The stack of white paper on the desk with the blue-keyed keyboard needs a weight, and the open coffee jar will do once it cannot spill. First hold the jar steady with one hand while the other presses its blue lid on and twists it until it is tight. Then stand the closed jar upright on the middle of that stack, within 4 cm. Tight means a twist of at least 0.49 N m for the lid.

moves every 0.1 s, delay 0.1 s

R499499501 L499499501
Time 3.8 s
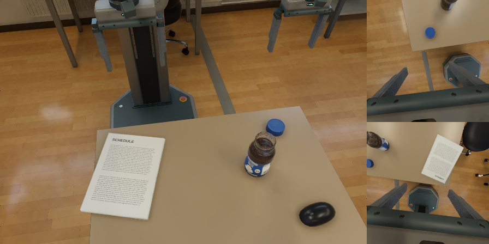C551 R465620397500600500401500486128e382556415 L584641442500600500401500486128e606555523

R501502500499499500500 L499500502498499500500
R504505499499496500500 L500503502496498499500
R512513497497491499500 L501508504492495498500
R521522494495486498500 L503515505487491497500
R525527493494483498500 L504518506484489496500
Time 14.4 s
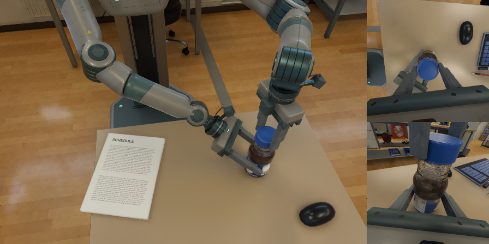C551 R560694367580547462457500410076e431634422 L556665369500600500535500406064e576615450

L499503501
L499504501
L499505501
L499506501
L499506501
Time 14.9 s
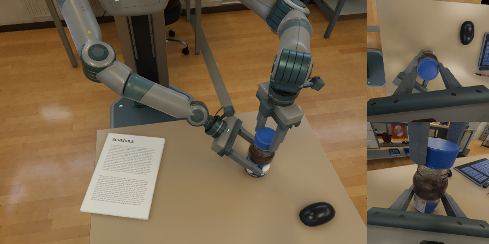C551 R560694367580547462457500410076e431634422 L556667369500600500535500406064e576616450

L499506501
L499505501
L499505501
L499505501
L499504501
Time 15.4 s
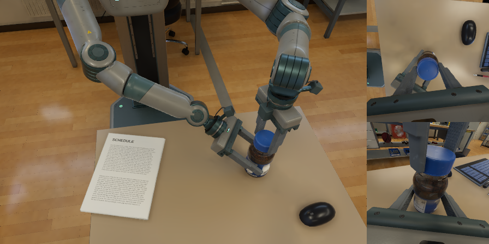C551 R560694367580547462457500410076e431634422 L556670369500600500535500406064e576618450

hold
R498498501 L499499501
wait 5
L499499501499506500500
L499500501500520500500
L499501501500534499500
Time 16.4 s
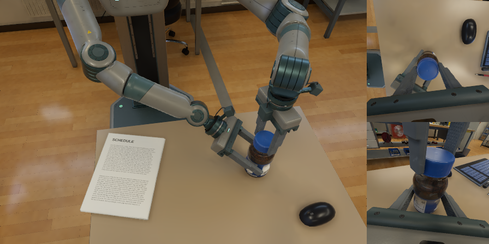C551 R560694367580547462457500410076e431634422 L556670369500600500527500404064e576618450

L499502501500542499500
L499502501500546500500
L499502501500547500500
R499498502 L499502501500548500500
L499502502500548500500
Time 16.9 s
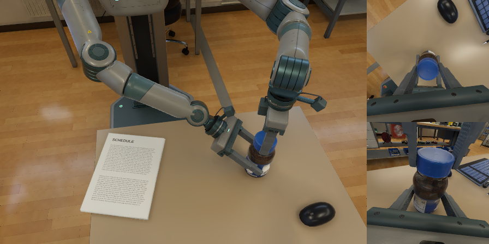C551 R560694367579548462457500410076e432634422 L556670369500600500460500408064e576616450

L499502502500547500500
L499502501500547500500
L499502501500548500500
L499502501500548500500
R498498502 L499502502500548500500
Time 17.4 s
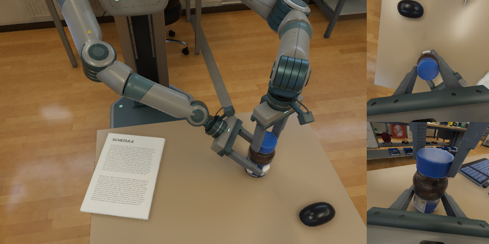C551 R560694367579548462457500410076e432634422 L556670369500600500409500458064e577615450

L499502502500547500500
L499502502500547500500
L499502502500547500500
L499502502500548499500
L499502501500548499500
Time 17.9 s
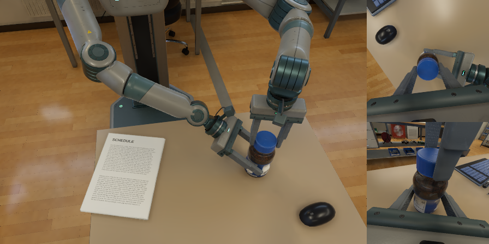C551 R560694367579547462457500410076e431634422 L556671369500600499404500529064e578614451

L499502501501548500500
L499502501501547500500
L499502502500547499500
L499502502500548499500
R499498502 L499502502500548499500
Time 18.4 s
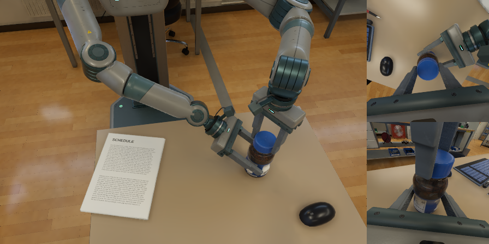C551 R560694367580547462457500410076e431634422 L555671369500600499454501589064e578613451

L499502502501548499500
L499502502501547499500
L499502501500547499500
L500502501500548500500
L500502502500548500500
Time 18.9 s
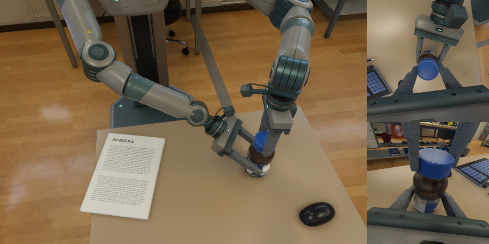C551 R560694367579548462457500410076e432634422 L555671369500600500518500598064e578612451

L499502501500548499500
L499502501500547499500
L499502501500546499500
R498498502 L499502501500543499500
L499502501500537499500
